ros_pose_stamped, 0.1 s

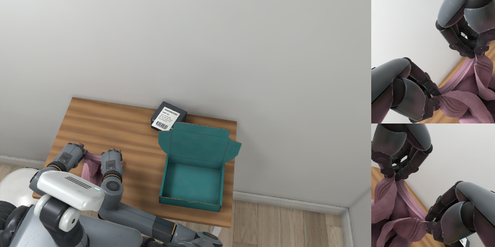R 460 96 118, 50 6 -86, 77 41 48, 0, tips 17 43 121, 24 57 124, 6 56 124, -13 51 121. L 447 215 118, 50 6 -87, -86 19 -48, 0, tips 17 -44 121, 24 -57 125, 6 -56 124, -13 -51 121. Base. Camera -161 -246 1323, 59 8 -81, 24 -97 8
right_pose: {position: {x: 0.4602, y: 0.0962, z: 0.1176}, orientation: {x: 0.517, y: 0.815, z: 0.167, w: 0.204}}
right_gripper: {position: 0.0000}
right_thumb: {thumb_x: 0.0167, thumb_y: 0.0435, thumb_z: 0.1214}
right_index: {index_x: 0.0244, index_y: 0.0566, index_z: 0.1243}
right_middle: {middle_x: 0.0056, middle_y: 0.0560, middle_z: 0.1244}
right_ring: {ring_x: -0.0129, ring_y: 0.0512, ring_z: 0.1207}
left_pose: {position: {x: 0.4468, y: 0.2155, z: 0.1182}, orientation: {x: -0.620, y: 0.740, z: -0.140, w: 0.218}}
left_gripper: {position: 0.0000}
left_thumb: {thumb_x: 0.0171, thumb_y: -0.0436, thumb_z: 0.1209}
left_index: {index_x: 0.0244, index_y: -0.0567, index_z: 0.1247}
left_middle: {middle_x: 0.0056, middle_y: -0.0557, middle_z: 0.1239}
left_ring: {ring_x: -0.0129, ring_y: -0.0512, ring_z: 0.1213}
base: {forward: 0.0000, left: 0.0000, turn_left: 0.000}

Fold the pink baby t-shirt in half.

right_pose: {position: {x: 0.4453, y: 0.0941, z: 0.1059}, orientation: {x: 0.513, y: 0.808, z: 0.184, w: 0.224}}
right_thumb: {thumb_x: 0.0201, thumb_y: 0.0647, thumb_z: 0.1112}
right_index: {index_x: 0.0235, index_y: 0.0418, index_z: 0.1180}
right_middle: {middle_x: 0.0056, middle_y: 0.0483, middle_z: 0.1209}
right_ring: {ring_x: -0.0130, ring_y: 0.0511, ring_z: 0.1208}
left_pose: {position: {x: 0.4311, y: 0.2129, z: 0.1076}, orientation: {x: -0.614, y: 0.734, z: -0.155, w: 0.244}}
left_thumb: {thumb_x: 0.0203, thumb_y: -0.0634, thumb_z: 0.1111}
left_index: {index_x: 0.0234, index_y: -0.0399, index_z: 0.1176}
left_middle: {middle_x: 0.0056, middle_y: -0.0488, middle_z: 0.1207}
left_ring: {ring_x: -0.0132, ring_y: -0.0519, ring_z: 0.1213}
